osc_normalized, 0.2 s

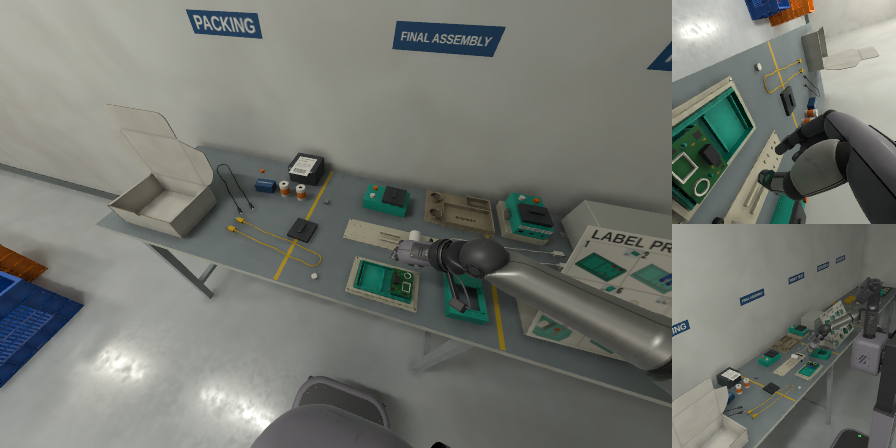R 448 -55 131, 40 2 -92, 5 100 4, 12, tips 13 22 105, 13 57 105, 5 37 62, -8 34 55. Base. Camera 124 21 620, 61 19 -77, 30 -95 0

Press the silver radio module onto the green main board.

[-0.007, -0.009, 0.004, 0.000, 0.000, 0.000, 0.70, 0.000, 0.000, 0.000, 0.000, 0.000, 0.000, 0.000, 0.000, 0.000, 0.000, 0.000, 0.000, 0.033, 0.085, 0.000]
